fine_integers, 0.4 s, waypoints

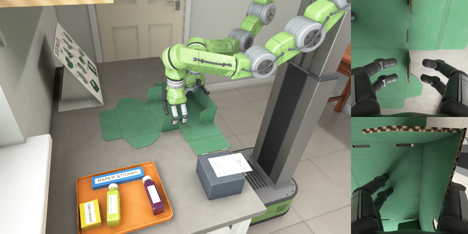R 468 -25 878, -2 1 -100, -100 -2 2, 82, tips 19 -50 147, 18 48 146, -18 48 146, -18 -46 146. L 613 132 921, 0 0 -100, -3 100 0, 47, tips 18 32 130, 18 -32 131, -18 -32 131, -18 32 131. Base. Camera 875 870 1506, -27 -76 -59, -95 32 3
46783,-2473,87768,22442,-21930,-372,8151,1857,-4991,14659,1842,4761,14648,-1842,4774,14645,-1842,-4650,14611,61340,13205,92110,-542,31384,-2,4726,1809,3165,13041,1842,-3160,13067,-1842,-3229,13066,-1842,3180,13054,0,0,0

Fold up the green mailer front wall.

46325,-2660,86028,22137,-21568,-788,7939,1867,-4946,14759,1842,4645,14698,-1842,4649,14661,-1842,-5422,14868,61582,13212,91801,-540,31393,-1,4729,1808,3158,13042,1842,-3237,13143,-1842,-3240,13057,-1842,3152,13024,-1,10,1
